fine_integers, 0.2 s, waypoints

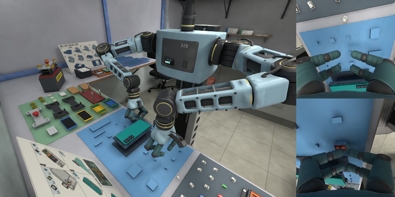R 339 -74 13, 15 30 -94, -98 13 -12, 6, tips 19 -11 109, 19 11 110, -19 9 109, -19 -9 109. L 435 167 67, -1 0 -100, 99 -17 -1, 19, tips 19 18 110, 19 -18 109, -19 -18 109, -19 18 109. Base. Camera 725 354 506, -64 -57 -52, -67 74 0
33865,-7352,1326,-18761,21015,1752,636,1850,-1137,10868,1857,1119,10952,-1857,937,10916,-1857,-908,10915,43474,16663,6654,-23991,-20180,111,1891,1856,1750,10954,1857,-1761,10938,-1857,-1757,10936,-1857,1762,10942,0,0,0

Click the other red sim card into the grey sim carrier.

33861,-7298,881,-18740,21031,1825,0,1844,-669,10574,1857,320,10342,-1857,142,10349,-1857,-111,10349,43485,16662,6701,-23992,-20180,124,1901,1856,1756,10949,1857,-1770,10928,-1857,-1765,10926,-1857,1755,10925,-11,16,-1
